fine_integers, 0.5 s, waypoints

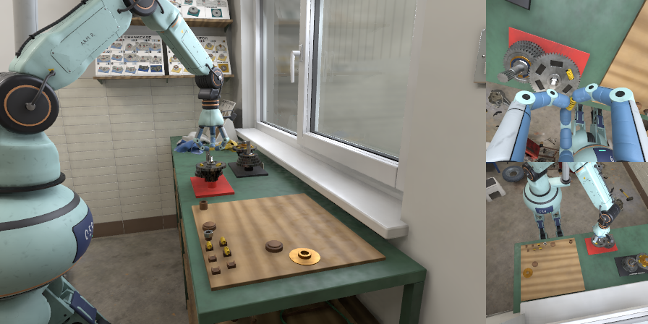R 430 332 159, 0 0 -100, -24 -97 0, 13, tips 0 -4 129, 17 8 131, -18 8 132. Base. Camera 257 -753 403, 25 93 -26, 97 -26 -2
43032,33235,15896,31163,-3726,3,1252,0,-435,12949,1692,799,13121,-1806,791,13168,0,0,0

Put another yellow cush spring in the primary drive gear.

44475,40055,12455,30959,-5694,-24,0,0,-385,12839,1052,655,12798,-1094,683,12769,-4,19,0
